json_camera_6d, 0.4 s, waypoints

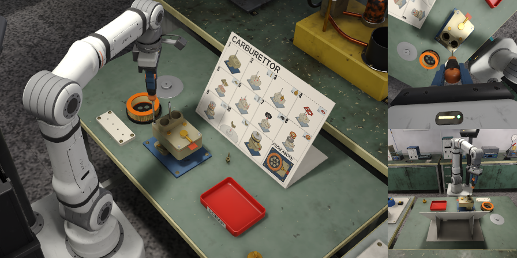R -117 -137 1512, 1 68 73, -11 72 -68, 31. Base. Camera 1292, 0 -68 -73
{"arm": {"position": [-0.117, -0.137, 1.512], "rotation": [0.994, 0.074, -0.077, -0.107, 0.725, -0.681], "gripper": 0.031}, "base": [0.000, 0.000, 0.000]}

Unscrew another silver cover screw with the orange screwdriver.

{"arm": {"position": [-0.118, -0.138, 1.516], "rotation": [0.642, -0.560, 0.524, 0.767, 0.465, -0.442], "gripper": 0.000}, "base": [0.000, 0.000, 0.000]}
